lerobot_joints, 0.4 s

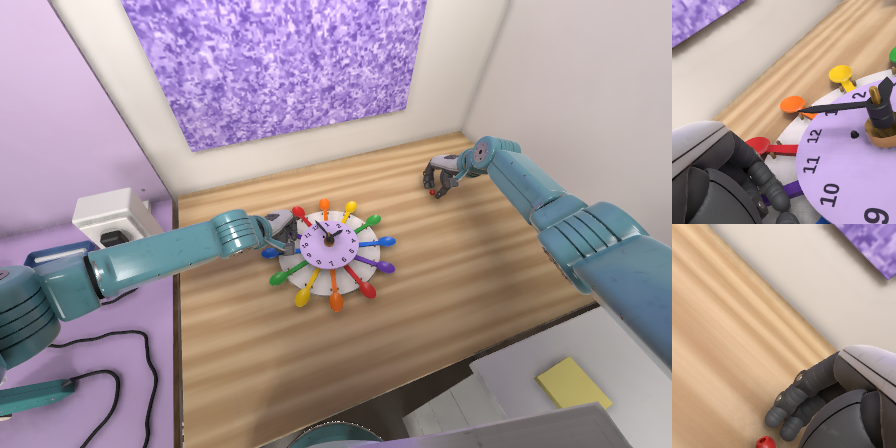R joints 58 27 -34 36 57 -44 -22, 664 -368 19, 3 1 -100, 98 19 3, 26, tips 15 26 124, 24 67 125, 7 67 125. L joints 65 23 -90 80 31 -40 68, 550 27 7, -1 -23 -97, -96 27 -6, 0, tips 17 -37 106, 19 -57 107, 7 -44 74. Torso joints 329. Base. Head -9 51. Camera 136 -12 579, 62 -10 -78, -15 -99 0
{"right_j1.pos": 57.9, "right_j2.pos": 27.2, "right_j3.pos": -34.1, "right_j4.pos": 36.0, "right_j5.pos": 57.2, "right_j6.pos": -44.1, "right_j7.pos": -22.2, "right_grip.pos": 27, "right_thumb_x.pos": 14.9, "right_thumb_y.pos": 26.1, "right_thumb_z.pos": 124.3, "right_index_x.pos": 23.7, "right_index_y.pos": 67.2, "right_index_z.pos": 125.5, "right_middle_x.pos": 6.7, "right_middle_y.pos": 67.0, "right_middle_z.pos": 124.9, "left_j1.pos": 64.8, "left_j2.pos": 23.0, "left_j3.pos": -89.9, "left_j4.pos": 80.3, "left_j5.pos": 31.4, "left_j6.pos": -40.2, "left_j7.pos": 67.6, "left_grip.pos": 0, "left_thumb_x.pos": 17.2, "left_thumb_y.pos": -37.4, "left_thumb_z.pos": 106.3, "left_index_x.pos": 18.6, "left_index_y.pos": -56.6, "left_index_z.pos": 107.4, "left_middle_x.pos": 6.6, "left_middle_y.pos": -43.8, "left_middle_z.pos": 74.4, "t1.pos": 328.8, "forward.pos": 0.0, "left.pos": 0.0, "turn_left.pos": 0.0, "pan.pos": -8.9, "tilt.pos": 51.0}

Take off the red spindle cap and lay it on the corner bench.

{"right_j1.pos": 58.2, "right_j2.pos": 26.4, "right_j3.pos": -33.9, "right_j4.pos": 33.9, "right_j5.pos": 57.7, "right_j6.pos": -43.0, "right_j7.pos": -23.9, "right_grip.pos": 25, "right_thumb_x.pos": 15.1, "right_thumb_y.pos": 28.6, "right_thumb_z.pos": 124.3, "right_index_x.pos": 23.7, "right_index_y.pos": 64.8, "right_index_z.pos": 125.5, "right_middle_x.pos": 6.6, "right_middle_y.pos": 65.0, "right_middle_z.pos": 124.9, "left_j1.pos": 64.7, "left_j2.pos": 23.0, "left_j3.pos": -89.9, "left_j4.pos": 80.0, "left_j5.pos": 31.2, "left_j6.pos": -40.1, "left_j7.pos": 67.6, "left_grip.pos": 0, "left_thumb_x.pos": 17.2, "left_thumb_y.pos": -36.4, "left_thumb_z.pos": 106.4, "left_index_x.pos": 18.5, "left_index_y.pos": -56.6, "left_index_z.pos": 107.3, "left_middle_x.pos": 6.4, "left_middle_y.pos": -44.1, "left_middle_z.pos": 74.2, "t1.pos": 328.7, "forward.pos": 0.0, "left.pos": 0.0, "turn_left.pos": 0.0, "pan.pos": -8.9, "tilt.pos": 50.9}
